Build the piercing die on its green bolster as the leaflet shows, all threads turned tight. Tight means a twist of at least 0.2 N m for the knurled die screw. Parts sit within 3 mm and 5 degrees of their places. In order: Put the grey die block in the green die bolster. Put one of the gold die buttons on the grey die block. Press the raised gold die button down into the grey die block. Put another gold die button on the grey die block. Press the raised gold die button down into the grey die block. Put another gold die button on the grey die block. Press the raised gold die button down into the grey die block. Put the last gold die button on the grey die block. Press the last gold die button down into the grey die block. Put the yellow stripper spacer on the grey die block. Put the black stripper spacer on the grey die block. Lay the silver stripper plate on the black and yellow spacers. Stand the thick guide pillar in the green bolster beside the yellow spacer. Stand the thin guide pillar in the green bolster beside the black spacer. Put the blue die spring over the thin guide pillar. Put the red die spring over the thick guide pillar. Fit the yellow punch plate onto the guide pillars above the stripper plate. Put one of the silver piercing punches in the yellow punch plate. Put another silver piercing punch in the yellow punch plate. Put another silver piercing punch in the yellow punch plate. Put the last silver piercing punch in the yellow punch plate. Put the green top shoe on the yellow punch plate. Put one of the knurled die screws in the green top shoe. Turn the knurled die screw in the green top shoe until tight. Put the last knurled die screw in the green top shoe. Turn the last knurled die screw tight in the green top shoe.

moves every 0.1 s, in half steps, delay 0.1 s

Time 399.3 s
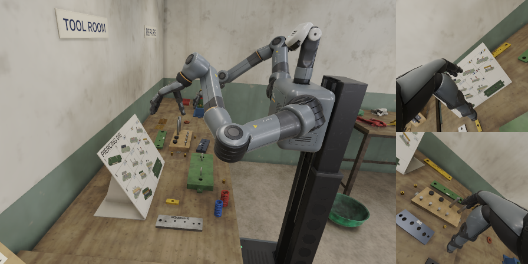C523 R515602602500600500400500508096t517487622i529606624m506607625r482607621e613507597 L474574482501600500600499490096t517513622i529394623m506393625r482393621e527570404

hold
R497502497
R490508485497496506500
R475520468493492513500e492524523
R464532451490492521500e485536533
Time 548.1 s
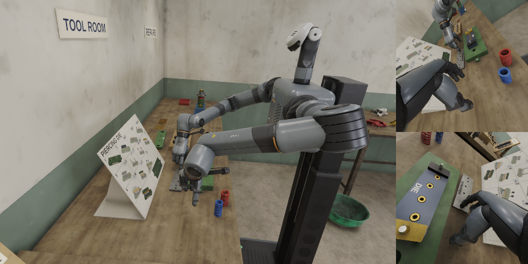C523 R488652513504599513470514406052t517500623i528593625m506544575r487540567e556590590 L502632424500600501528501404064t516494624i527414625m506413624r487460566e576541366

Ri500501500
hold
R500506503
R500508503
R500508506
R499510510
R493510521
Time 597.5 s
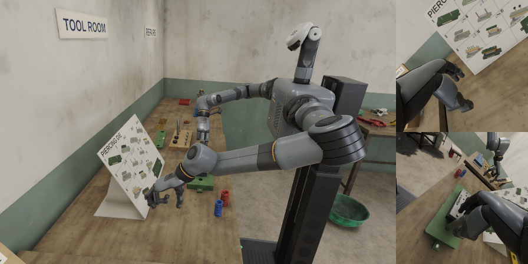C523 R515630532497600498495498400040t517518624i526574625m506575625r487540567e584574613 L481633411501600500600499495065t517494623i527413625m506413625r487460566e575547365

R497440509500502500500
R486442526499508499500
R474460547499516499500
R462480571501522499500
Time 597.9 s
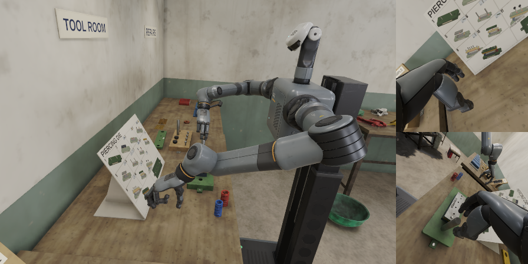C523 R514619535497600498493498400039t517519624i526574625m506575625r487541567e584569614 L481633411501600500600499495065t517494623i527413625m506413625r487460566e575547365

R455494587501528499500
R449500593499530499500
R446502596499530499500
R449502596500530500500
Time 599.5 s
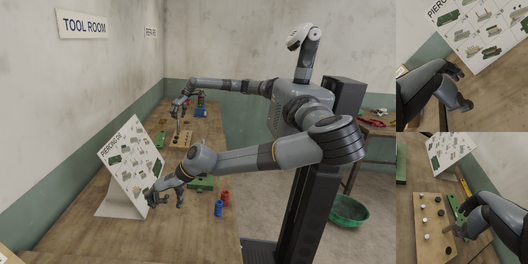C523 R476619603498600498426497433039t517519624i526574625m506575625r487541567e581569613 L481633411501600500600499495065t517494623i527413625m506413625r487460566e575548365

hold
hold
R499504499
R499510499
R499520499
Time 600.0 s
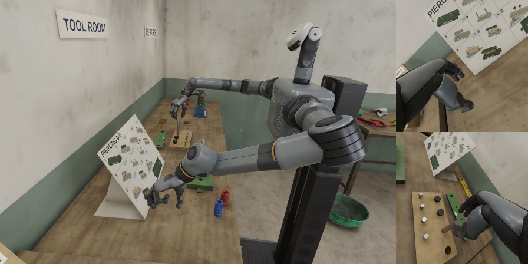C523 R476619603498600498426497433039t517519624i526574625m506575625r487541567e580569613 L481633411501600500600499495065t517494623i527413625m506413625r487460566e575548365

R500530500503500500500
R500536500e497508497
R500536500500500500500e497508497
R500530500
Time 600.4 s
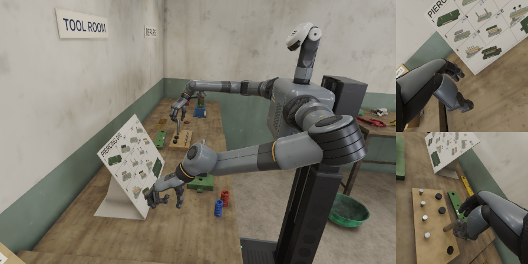C523 R475625603498600499426498433039t517519624i526574625m506575625r487541567e580571612 L481633411501600500600499495065t517494623i527413625m506413625r487460566e575547365

R501520499
R500508500
hold
R500500500
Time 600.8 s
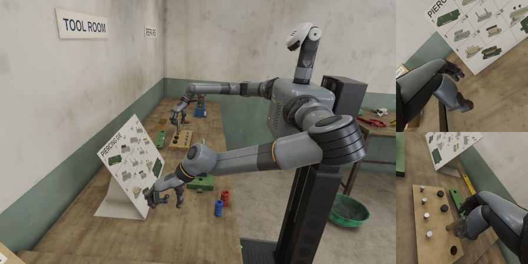C523 R475630603498600499426498433039t517519624i526574625m506575625r487541567e580572612 L481633411501600500600499495065t517494623i527413625m506413625r487460566e575548365

hold
Rt500504500i500497500m500497500
Rt500506500i500495500m500495500
Rm500495500
Rt500505500i500495500m500495500
Rt500505500i500495500m500495500
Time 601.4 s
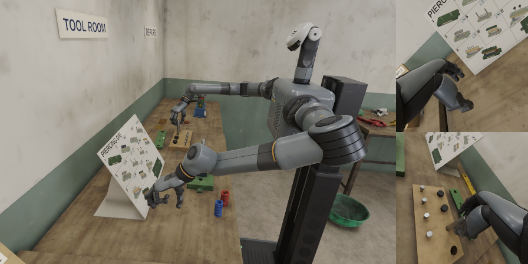C523 R475630603498600499426498433030t517524624i526570625m506571625r487541567e580572612 L481633411501600500600499495065t517494623i527413625m506413625r487460566e575547365

Rt500505500i500495500m500495500
Rt500505500i500495500m500495500
Rt500505500i500495500m500495500
Rt500505500i500495500m500495500
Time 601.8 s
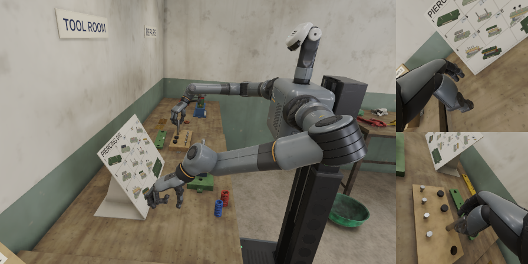C523 R475630603498600499426498433019t517529624i525565625m506565625r487541567e580572612 L481633411501600500600499495065t517494623i527413625m506413625r487460566e575548365

Rt500505500i500495500m500495500
Rt500500499i499495500m500499500
Ri499494500
Rt500508498i500498499m500496498
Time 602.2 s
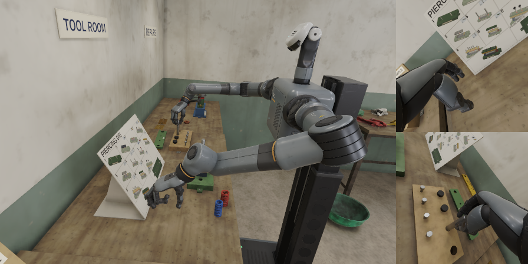C523 R475630603498600499426498433012t517532624i525560625m506561625r487541567e580572612 L481633411501600500600499495065t517494623i527413625m506413625r487460566e575547365

Rt501518495i500495498m500492497r500500498
R500498500t502523493i500494497m500490496r500500497
R500490500t502520493i499492497
R500476500m500489495r500500497
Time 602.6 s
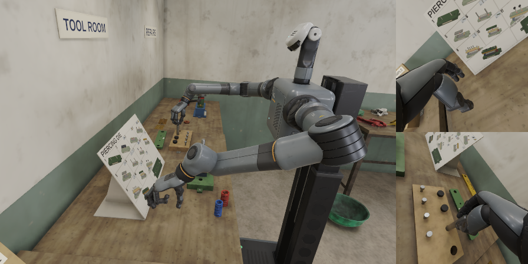C523 R475630603498600499426498433008t517535623i524558625m506561625r487541565e580572612 L481633411501600500600499495065t517494623i527413625m506413625r487460566e575548365

R501456496t502519493m500488495r500500497
R504444487t502522492i499491496m500487494
R512442464t503524490i499490495m500485493r500500497
R519448440t503525490i499489496
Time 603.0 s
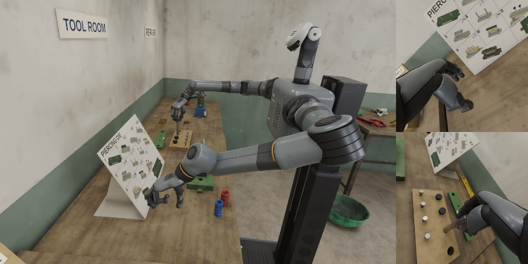C523 R475623602498600499426498433007t517535623i524557624m506561625r487541562e581569613 L481633411501600500600499495065t517494623i527413625m506413625r487460566e575547365

R524458418i499490496r500500497
R528466402r500501497
R529468395e518472507
R531468393e510472504
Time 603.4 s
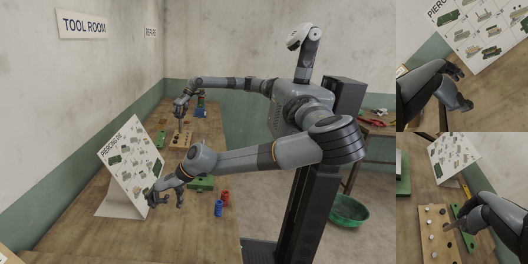C523 R480613586498600499426498433007t517536623i524556624m506561625r487541558e586564615 L481633411501600500600499495065t517494623i527413625m506413625r487460566e575548365

R529468395r500501499
R529470395500498500500
R529472395500494500500
R531478393497488500500
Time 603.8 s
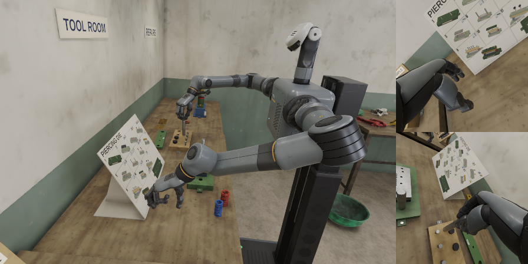C523 R487607563498600500426498432007t517536623i524556624m506561625r487542557e587560616 L481633411501600500600499495065t517494623i527413625m506413625r487460566e575548365

R531486393497480500500
R532494392499472501500
R532498392500468500500
R531498391500468500500
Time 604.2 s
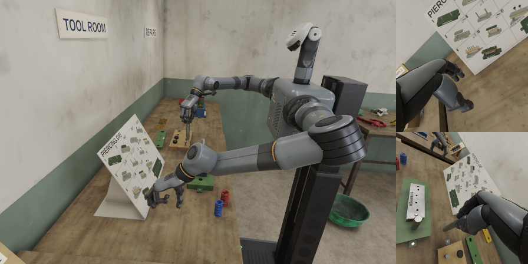C523 R493604543497600499434497425007t517536623i524556624m506561625r486542556e581564614 L481633411501600500600499495065t517494623i527413625m506413625r487460566e575548365

R529498392499468501500m500484492
R532498392497466500500e440524467
R532498392497466500500
R531498391499468501500
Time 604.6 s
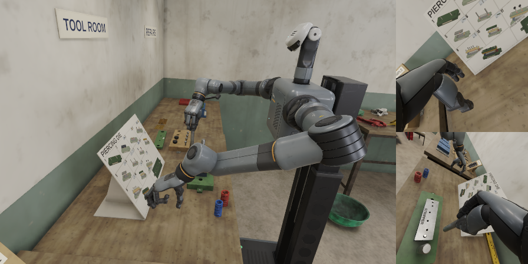C523 R501604517498600498457497410007t517536623i524556624m506561625r486542556e569570608 L481633411501600500600499495065t517494623i527413625m506413625r487460566e575547365

R531498391499468501500
R531498393499468499500
R529506398499468499500
R527516409499472501500
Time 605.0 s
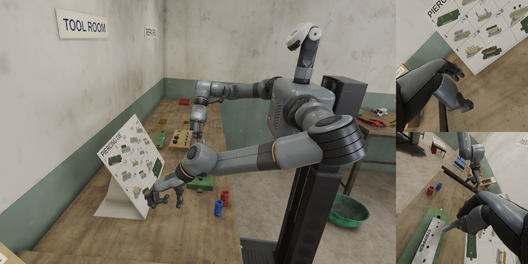C523 R508604494498600497480496402007t517536623i524556624m506561625r486542556e554575596 L481633411501600500600499495065t517494623i527413625m506413625r487460566e575547365

R520540436499480501500
R511560466499490501500
R505562489
R503546500
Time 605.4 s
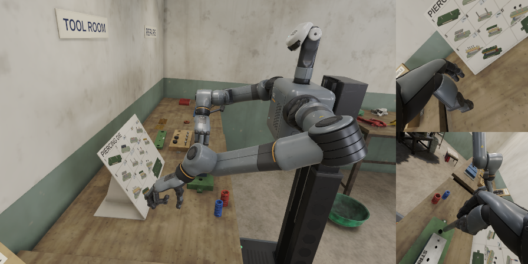C523 R512613479499600496495496400007t517535623i524556624m506561625r486542556e547581585 L481633411501600500600499495065t517494623i527413625m506413625r487460566e575547365

R501524501
hold
hold
hold
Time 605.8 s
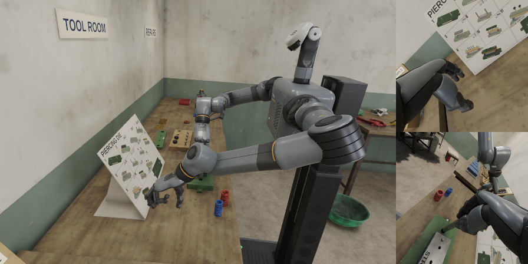C523 R512619479498600496495496400007t517535623i524556624m506561625r486542556e549584585 L481633411501600500600499495065t517494623i527413625m506413625r487460566e575547365

hold
hold
R500500500
R500506500
R500510500
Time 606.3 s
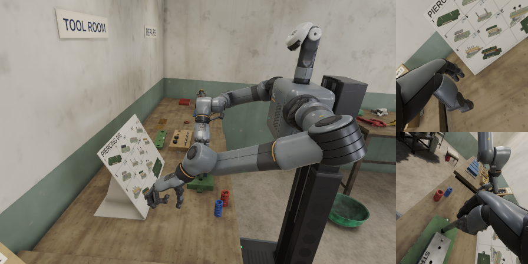C523 R512619479498600496495496400007t517535623i524556624m506561625r486542556e549584585 L481633411501600500600499495065t517494623i527413625m506413625r487460566e575547365

R501510501
R501508501
R501510501
R500510500
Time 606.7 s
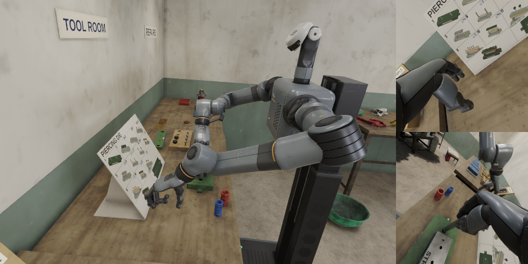C523 R512622479498600496495496400007t517535623i524556624m506561625r486542556e549585585 L481633411501600500600499495065t517494623i527413625m506413625r487460566e575547365

R500508500t502524490i499491497m500483491
R500506500
R501506501
R501508501
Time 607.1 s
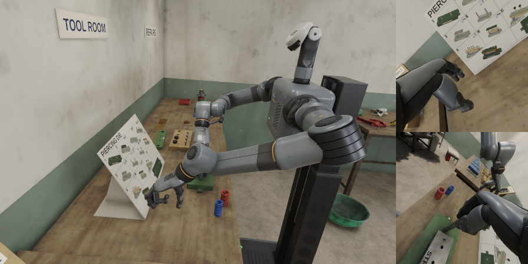C523 R512624479498600496495496400007t517535623i524556624m506561625r486542556e550586585 L481633411501600500600499495065t517494623i527413625m506413625r487460566e575547365

R500510500
R500510500
R500510500
R500510500
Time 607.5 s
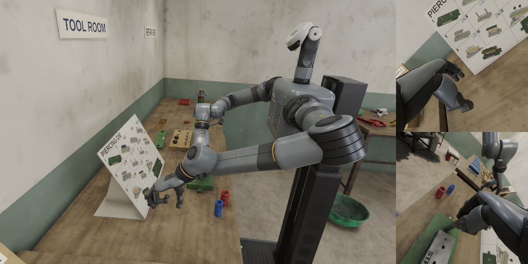C523 R512627479498600496495496400007t517535623i524556624m506561625r486542556e550587585 L481633411501600500600499495065t517494623i527413625m506413625r487460566e575547365

R501510501
R501510501
R500510500
R500510500
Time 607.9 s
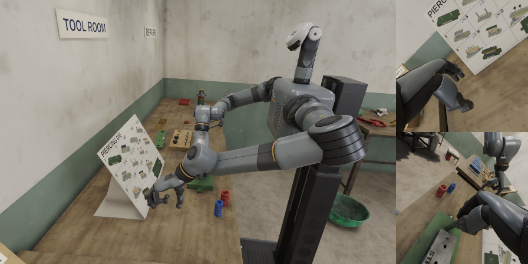C523 R512629479498600496495496400007t517535623i524556624m506561625r486542556e551588585 L481633411501600500600499495065t517494623i527413625m506413625r487460566e575547365

R500508500
R501506501
R501508501
R500498500
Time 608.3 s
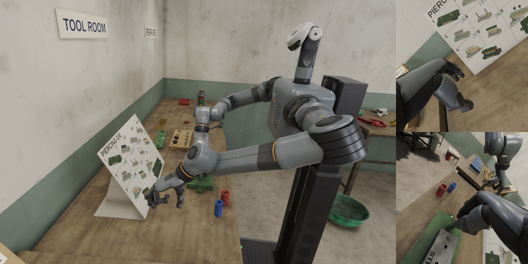C523 R512630479498600496495495400007t517535623i524556624m506561625r486542556e551588585 L481633411501600500600499495065t517494623i527413625m506413625r487460566e575547365

hold
hold
hold
hold
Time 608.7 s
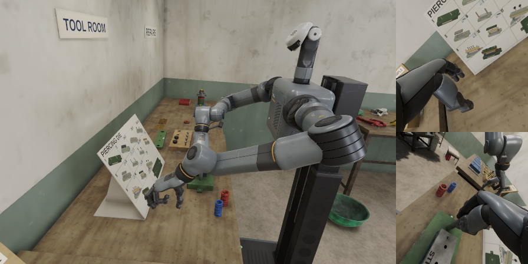C523 R512630479498600496495496400007t517535623i524556624m506561625r486542556e551588585 L481633411501600500600499495065t517494623i527413625m506413625r487460566e575547365

hold
R500500500t501514495i500495498m500490495
Rt500501500i500499500m500499500
Rt500499500i500501500m500501500
R501502501t500499500i500502500m500501500
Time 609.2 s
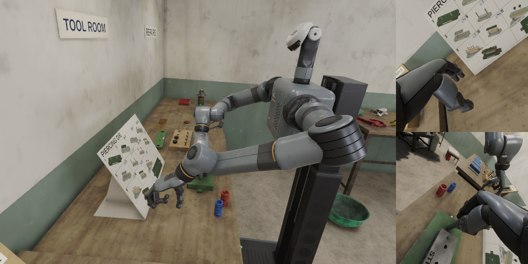C523 R512630479498600496495496400008t517534624i524557624m506561625r486542556e551588585 L481633411501600500600499495065t517494623i527413625m506413625r487460566e575547365

Rt500499500i500503500m500502500
Rt500498500i500503500m500502500
Rt500492499i501510500m500508499r500499503
Rt500487499i501514500m500513499r500499505
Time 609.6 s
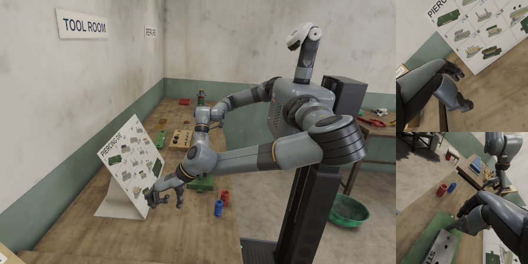C523 R512630479498600496495496400013t517532624i525559624m506564625r486542556e551588585 L481633411501600500600499495065t517494623i527413625m506413625r487460566e575547365

Rt500483500i502518501m500516500r500500506
Ri501513500m500510500r500499506
Rm500504500r500499505
Rr500499504
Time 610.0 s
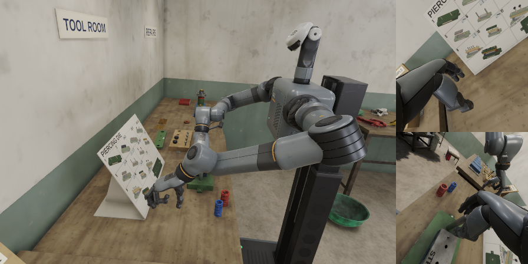C523 R512630479498600496495496400045t517516624i526577625m506579625r487541563e551588585 L481633411501600500600499495065t517494623i527413625m506413625r487460566e575547365

hold
hold
R500494500
R500486500
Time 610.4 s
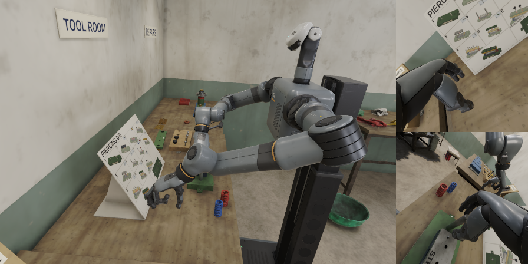C523 R512630479498600496495496400050t517514624i527580624m506580624r487540567e551588585 L481633411501600500600499495065t517494623i527413625m506413625r487460566e575547365

R500470500
R501448499
R504436487500504500500
R511438466500512500500
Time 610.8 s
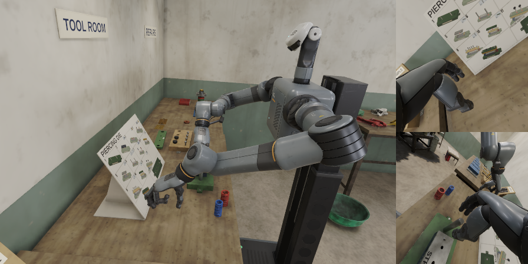C523 R512622479498600496495496400050t517514624i527580624m506580624r487540567e550586585 L481633411501600500600499495065t517494623i527413625m506413625r487460566e575547365

R519450443501522501500
R527464423501530501500
R530478412501534499500
R531492410501536499500
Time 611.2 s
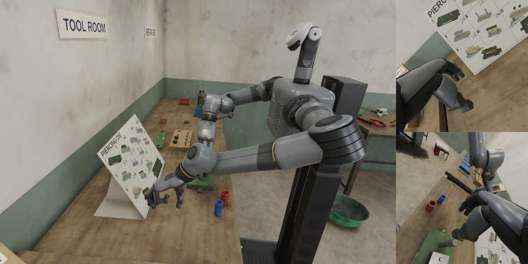C523 R517612466498600497477496403050t517514624i527580624m506580624r487540567e544584578 L481633411501600500600499495065t517494623i527413625m506413625r487460566e575547365

R528514416500538500500
R526538422500538500500
R524558429500536500500
R524570432500536500500
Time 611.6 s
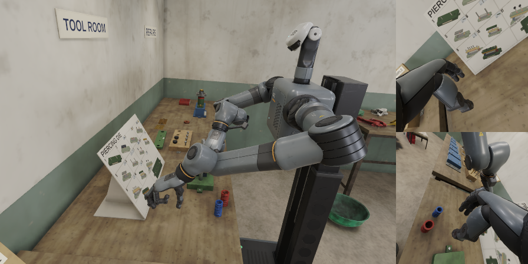C523 R523617448498600498452498413050t517514624i527580624m506580624r487540567e539589561 L481633411501600500600499495065t517494623i527413625m506413625r487460566e575547365

R524572435500536500500
R522572437501534499500
R518564447501528499500
R514550466500518500500
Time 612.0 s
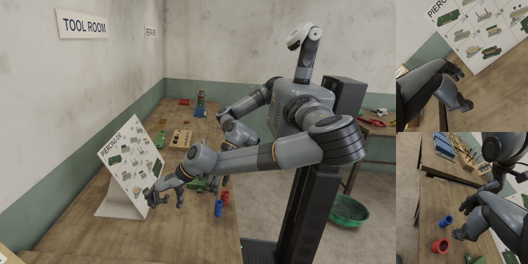C523 R528632434499600500431499428050t517514624i527580624m506580624r487540567e543598544 L481633411501600500600499495065t517494623i527413625m506413625r487460566e575547365

R507532484499510501500
R501514496
hold
hold
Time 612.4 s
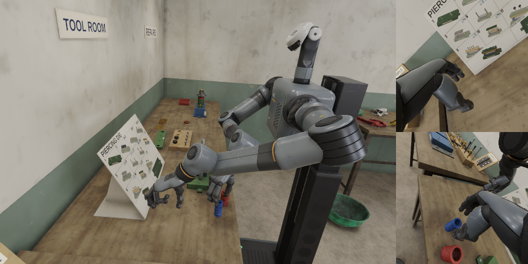C523 R529638431499600499426499432050t517514624i527580624m506580624r487540567e546601538 L481633411501600500600499495065t517494623i527413625m506413625r487460566e575547365

R500500500
R500502500
R500504500
R499510501500500497500
R499520499
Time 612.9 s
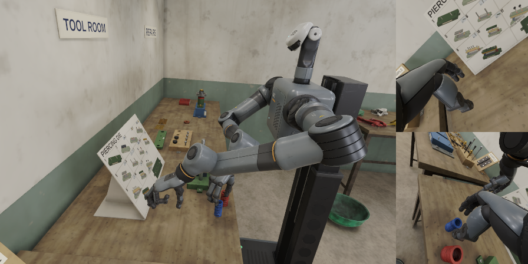C523 R529638430499600499426499432050t517514624i527580624m506580624r487540567e546601538 L481633411501600500600499495065t517494623i527413625m506413625r487460566e575547365

R499526499
R500530500
R499528501
R500522500e501500501
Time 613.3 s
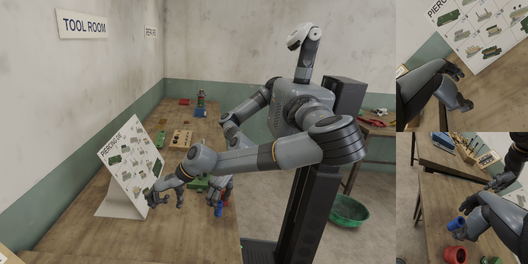C523 R529642430500600499426499432050t517514624i527580624m506580624r487540567e547603538 L481633411501600500600499495065t517494623i527413625m506413625r487460566e575547365

R500512500
hold
hold
hold
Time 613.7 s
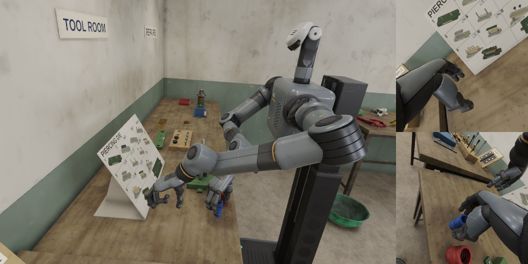C523 R529646430500600499426500432050t517514624i527580624m506580624r487540567e547603538 L481633411501600500600499495065t517494623i527413625m506413625r487460566e575547365

Rt500506500i500495500m500495500
hold
Rm500495500
Rt500504500i500496500m500495500
Rt500504500i500496500m500495500
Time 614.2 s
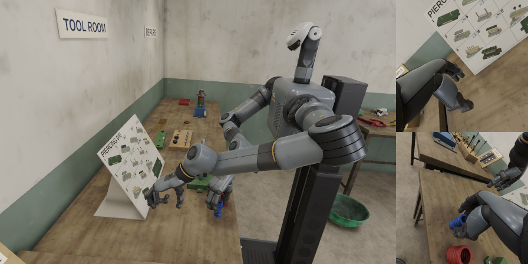C523 R529646430500600499426499432040t517519624i526575624m506575624r487540567e547603538 L481633411501600500600499495065t517494623i527413625m506413625r487460566e575547365

Rt500504500i500496500m500495500
Rt500504500i500496500m500495500
Rt500505500i500496500m500495500
Rt500505500i500496500m500495500
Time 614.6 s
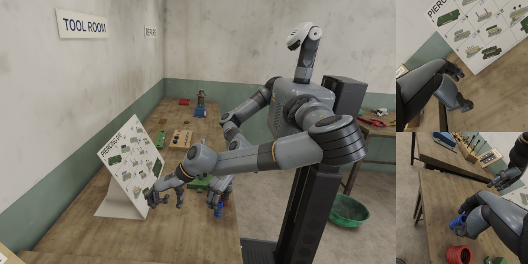C523 R529646430500600499426499432030t517523624i526571624m506569624r487540567e547603538 L481633411501600500600499495065t517494623i527413625m506413625r487460566e575547365

Rt500505500i500496500m500495500
Rt500500499i500496500m500500499
Ri500496500m500501499
Ri500496500
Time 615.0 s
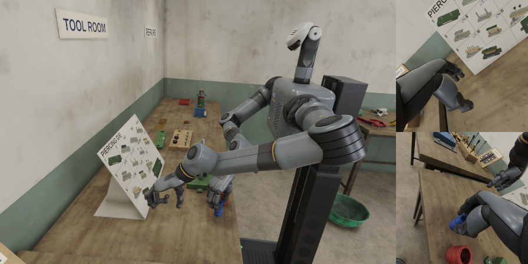C523 R529646430500600499426499432023t517526624i525566624m506566625r487540567e547603538 L481633411501600500600499495065t517494623i527413625m506413625r487460566e575547365

Ri500496500
Rt500500501i500498500m500501500
Rt500505500m500499500r500500499
Rt501510498i500498499m500497499r500500497
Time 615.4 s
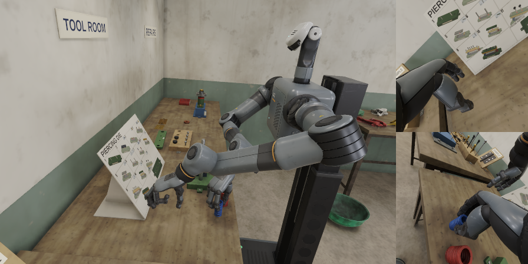C523 R529646430500600499426499432024t517524623i525562625m506567624r487540567e547603538 L481633411501600500600499495065t517494623i527413625m506413625r487460566e575547365

hold
R500496500t501510498i500495499m500495499r500500497
R501486501t501510498i499493498m500494499r500500497
R499470507500504500500t501512497i499492498m500493498
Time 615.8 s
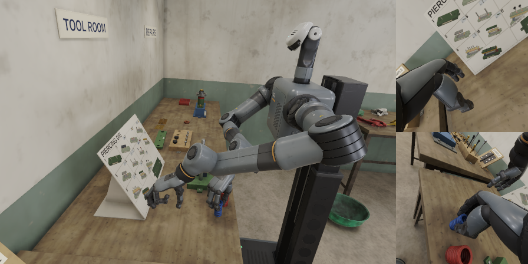C523 R529646430500600499426500432021t517528623i525563625m506567624r487541564e547603538 L481633411501600500600499495065t517494623i527413625m506413625r487460566e575547365

R493448518500508500500r500500497
R488428533500512500500t501514497i499492498m500493498r500500497
R482418550500520500500t501516495i499491497m500492497
R480414561500524500500t502518495i499490497m500491497r500501497e485484530
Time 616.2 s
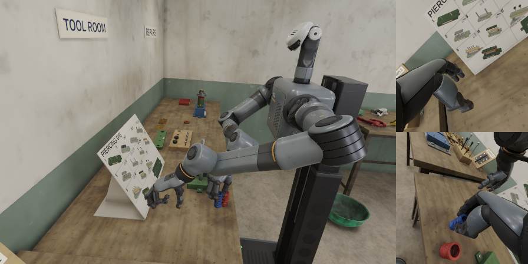C523 R527636434500600499423499436020t517528623i525562625m506565624r487541560e546601541 L481633411501600500600499495065t517494623i527413625m506413625r487460566e575547365

R478412565500526500500t502519494e482478530
R477414567500526500500e472460534
R474420570501526501500r500501499e475460537
R472436578503526500500e489476543
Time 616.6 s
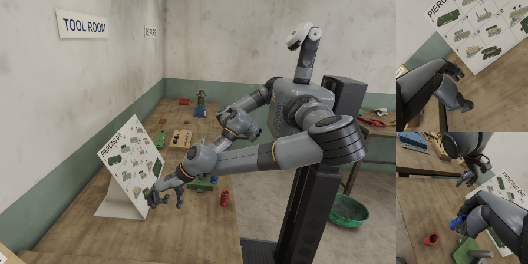C523 R523618448500600498412499452019t517528623i525562625m506565624r487542557e542596548 L481633411501600500600499495065t517494623i527413625m506413625r487460566e575547365

R469460590501526499500e505494552
R468482594500526500500e515502565
R466496595500524500500
R472506581503520500500
